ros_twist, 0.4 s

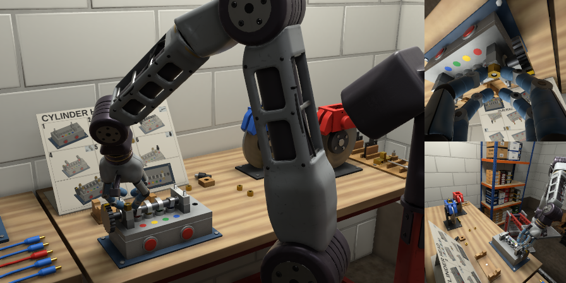R 635 -351 139, -5 -48 -88, 99 -11 0, 15, tips 18 -17 146, 18 15 147, -18 13 146, -18 -10 147. Base. Camera 550 650 591, -11 -95 -30, -99 12 -1

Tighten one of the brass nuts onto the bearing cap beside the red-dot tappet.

twist: {linear: {x: -0.004, y: -0.001, z: 0.000}, angular: {x: 0.00, y: 0.00, z: -0.28}}
gripper: {position: 0.016}
thumb: {thumb_x: 0.000, thumb_y: 0.000, thumb_z: 0.000}
index: {index_x: 0.000, index_y: 0.000, index_z: 0.000}
middle: {middle_x: 0.000, middle_y: -0.014, middle_z: 0.000}
ring: {ring_x: 0.000, ring_y: 0.011, ring_z: 0.000}
cmd_vel: {linear: {x: 0.000, y: 0.000}, angular: {z: 0.000}}
